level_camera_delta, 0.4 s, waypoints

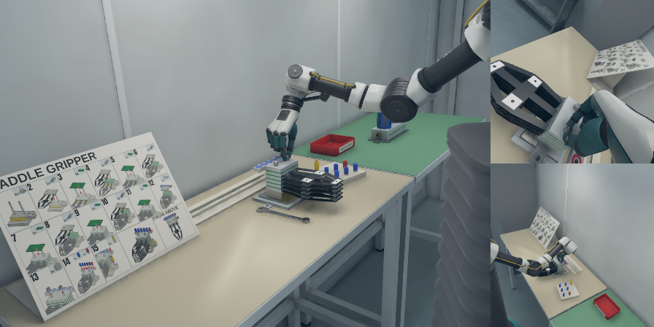R 97 415 1245, 1 100 0, -61 0 -79, 0, tips 14 35 124, 16 57 126, 7 43 71, -10 40 63, -21 39 57. Base. Camera 1394, -2 33 94, 100 7 0

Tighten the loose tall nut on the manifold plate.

R502502500500596499499t503514496i502487495m500500495r500501495l500500496 B500500500
